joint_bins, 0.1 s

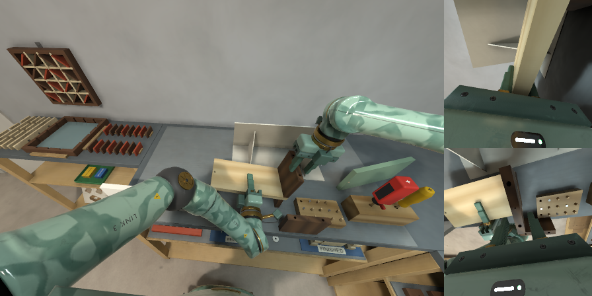R joints 94 51 -97 106 119 -90 81, 456 -216 217, 1 15 -99, 1 -99 -15, 40. L joints 68 -18 -140 70 42 -129 84, 477 -69 108, 100 1 0, 0 15 -99, 18. Torso joints 387. Base. Head 5 46. Camera 130 6 625, 70 6 -72, 8 -100 0

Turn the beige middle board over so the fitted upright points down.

129 128 128 129 129 127 129 92 128 128 128 128 128 128 128 1 128 128 128 128 128 128
